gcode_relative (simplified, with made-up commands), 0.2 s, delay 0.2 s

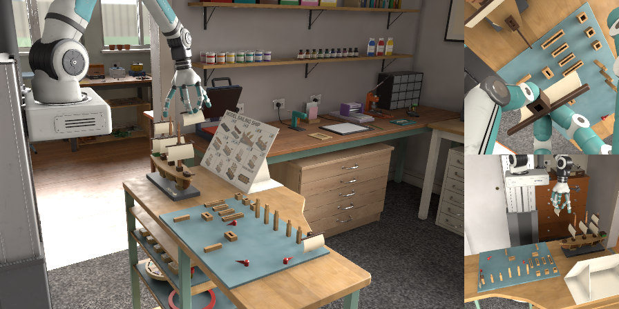R 507 214 375, 12 -11 -99, 8 -99 12, 18, tips 0 -18 147, 89 -29 145, 9 14 146, -9 14 145, -89 -29 145. Base. Camera -27 -1207 703, 42 85 -31, 90 -44 2

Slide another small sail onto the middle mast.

G91 G1 X-6.9 Y52.0 Z6.5 A-0.7 B-0.6 C0.0 S2.8
M100 (middle) 1.3 -0.2 0.0
M100 (ring) -1.1 -0.1 0.8
